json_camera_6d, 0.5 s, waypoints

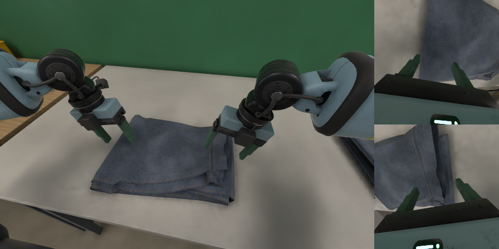R 104 67 415, -25 66 71, 95 31 6, 92. L -198 39 442, 23 72 66, 96 -4 -29, 78. Base. Head 10 45. Camera 1224, 0 -71 -71
{"right": {"position": [0.104, 0.067, 0.415], "rotation": [0.182, -0.686, 0.704, 0.950, 0.308, 0.055], "gripper": 0.092}, "left": {"position": [-0.198, 0.039, 0.442], "rotation": [0.178, -0.696, 0.696, 0.956, -0.044, -0.289], "gripper": 0.078}, "base": [0.000, 0.000, 0.000], "head": [0.174, 0.787]}

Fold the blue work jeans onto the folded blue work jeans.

{"right": {"position": [0.105, 0.091, 0.439], "rotation": [0.181, -0.689, 0.702, 0.956, 0.291, 0.039], "gripper": 0.092}, "left": {"position": [-0.200, 0.064, 0.466], "rotation": [0.178, -0.694, 0.697, 0.959, -0.035, -0.280], "gripper": 0.078}, "base": [0.000, 0.000, 0.000], "head": [0.173, 0.788]}
